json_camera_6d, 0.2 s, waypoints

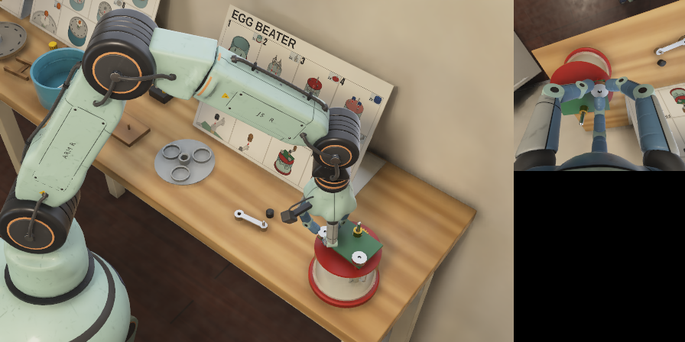R 127 112 1258, 1 65 76, -9 -76 65, 19, tips 0 -17 145, 16 9 144, -15 9 145. Base. Camera 1170, 0 -65 -76
{"arm": {"position": [0.127, 0.112, 1.258], "rotation": [-0.996, 0.071, -0.050, -0.087, -0.758, 0.647], "gripper": 0.019, "thumb": [0.000, -0.017, 0.145], "index": [0.016, 0.009, 0.144], "middle": [-0.015, 0.009, 0.145]}, "base": [0.000, 0.000, 0.000]}

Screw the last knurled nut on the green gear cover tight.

{"arm": {"position": [0.126, 0.113, 1.258], "rotation": [-0.948, -0.237, 0.212, 0.318, -0.722, 0.615], "gripper": 0.018, "thumb": [0.000, 0.010, 0.127], "index": [-0.018, -0.010, 0.117], "middle": [0.018, -0.011, 0.117]}, "base": [0.000, 0.000, 0.000]}
